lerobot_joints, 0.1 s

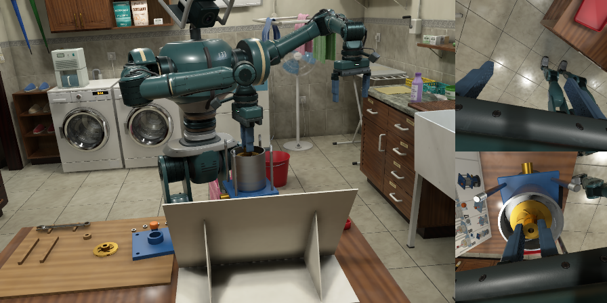R joints 90 15 -84 84 -90 96 -19, 481 -21 1093, 0 0 -100, -100 5 0, 21. L joints -19 116 21 105 114 -84 23, 395 406 1168, 0 0 -100, 0 -100 0, 110. Torso joints 496. Base. Camera 1488 -484 1463, -88 35 -33, 39 92 -6
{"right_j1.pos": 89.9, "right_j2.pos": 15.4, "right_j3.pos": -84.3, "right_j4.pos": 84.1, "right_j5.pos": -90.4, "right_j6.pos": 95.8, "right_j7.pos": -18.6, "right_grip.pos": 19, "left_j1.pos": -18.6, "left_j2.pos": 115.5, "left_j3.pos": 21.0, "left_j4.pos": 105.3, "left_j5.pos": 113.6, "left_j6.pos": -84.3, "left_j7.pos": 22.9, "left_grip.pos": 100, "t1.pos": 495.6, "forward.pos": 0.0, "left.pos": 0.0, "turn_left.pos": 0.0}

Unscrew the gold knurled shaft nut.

{"right_j1.pos": 89.9, "right_j2.pos": 15.7, "right_j3.pos": -84.3, "right_j4.pos": 84.3, "right_j5.pos": -90.5, "right_j6.pos": 95.6, "right_j7.pos": -44.7, "right_grip.pos": 0, "left_j1.pos": -18.6, "left_j2.pos": 115.6, "left_j3.pos": 21.1, "left_j4.pos": 105.3, "left_j5.pos": 113.6, "left_j6.pos": -84.3, "left_j7.pos": 22.9, "left_grip.pos": 100, "t1.pos": 495.6, "forward.pos": -0.1, "left.pos": -0.1, "turn_left.pos": 0.0}
